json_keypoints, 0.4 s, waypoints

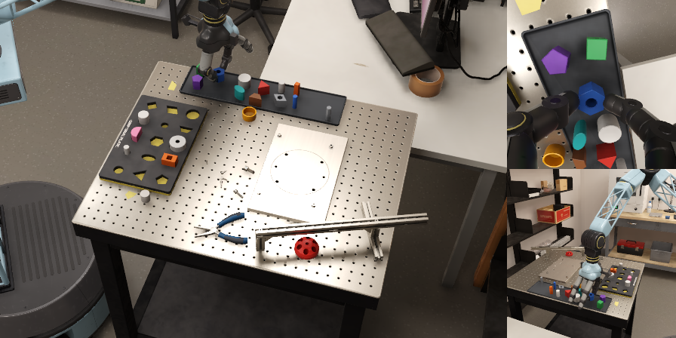R 681 -66 938, 3 2 -100, 77 64 3, 26, tips 0 -26 175, 30 112 167, 0 23 178, -30 112 167. Base. Camera 283 -1594 2383, 20 61 -76, 95 -30 1
{"arm": {"points": [677.4, -67.9, 1057.5, 663.1, -80.4, 936.8, 698.6, -50.9, 938.4], "thumb": [0.0, -26.0, 175.5], "index": [30.3, 111.6, 167.3], "middle": [0.0, 23.5, 177.9], "ring": [-30.3, 111.9, 167.1]}, "base": [0.0, 0.0, 0.000]}

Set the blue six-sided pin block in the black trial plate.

{"arm": {"points": [638.2, -99.6, 1092.8, 630.5, -107.9, 972.3, 653.3, -86.7, 973.4], "thumb": [0.0, -18.2, 173.6], "index": [30.3, 98.5, 174.7], "middle": [0.0, 11.4, 173.9], "ring": [-30.3, 98.8, 175.1]}}
